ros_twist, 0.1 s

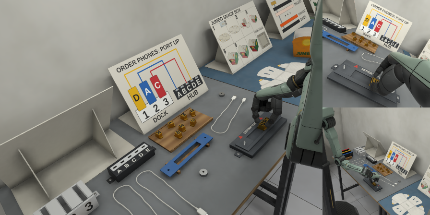R 233 -425 52, 9 19 -98, 95 -31 3, 11, tips 20 34 149, 21 75 151, 8 54 76, -13 52 67. Base. Camera 115 357 660, 48 -68 -56, -86 -49 -14

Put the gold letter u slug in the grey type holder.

twist: {linear: {x: 0.049, y: -0.003, z: 0.058}, angular: {x: -0.02, y: 0.00, z: -0.09}}
gripper: {position: 0.014}
thumb: {thumb_x: -0.009, thumb_y: 0.012, thumb_z: 0.000}
index: {index_x: -0.010, index_y: 0.016, index_z: 0.000}
middle: {middle_x: 0.001, middle_y: 0.003, middle_z: 0.014}
ring: {ring_x: 0.000, ring_y: -0.021, ring_z: 0.040}
cmd_vel: {linear: {x: 0.000, y: 0.000}, angular: {z: 0.00}}
